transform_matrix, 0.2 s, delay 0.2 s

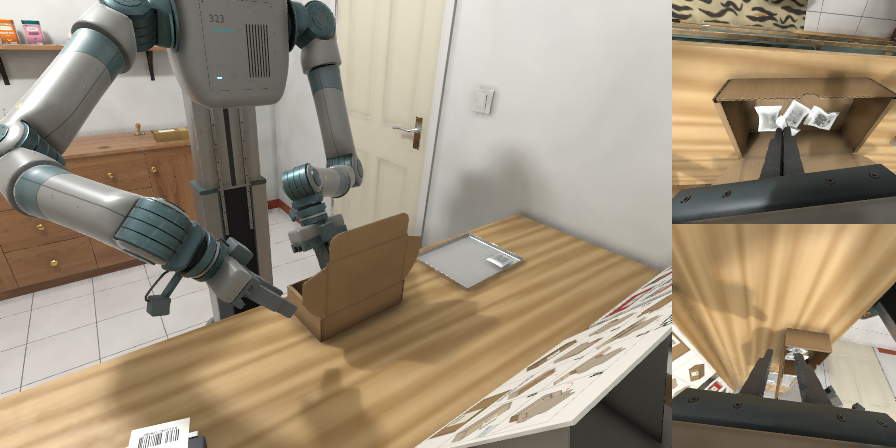R 627 -161 153, -4 67 -74, -100 -6 0, 40. L 555 12 60, 47 9 -88, -19 98 0, 2. Base. Camera 1107 -373 567, -74 50 -45, 55 83 2
right matrix: 0.041 -0.998 -0.042 0.627 -0.743 -0.059 0.667 -0.161 -0.668 0.003 -0.744 0.153; gripper: 0.040
left matrix: -0.863 -0.195 0.466 0.555 -0.172 0.981 0.090 0.012 -0.475 -0.003 -0.880 0.060; gripper: 0.002
base: 0.000 0.000 0.000

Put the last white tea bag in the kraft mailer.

right matrix: 0.041 -0.998 -0.042 0.627 -0.743 -0.059 0.666 -0.160 -0.668 0.004 -0.744 0.153
left matrix: -0.864 -0.185 0.469 0.556 -0.165 0.983 0.085 0.012 -0.476 -0.004 -0.879 0.042; gripper: 0.043
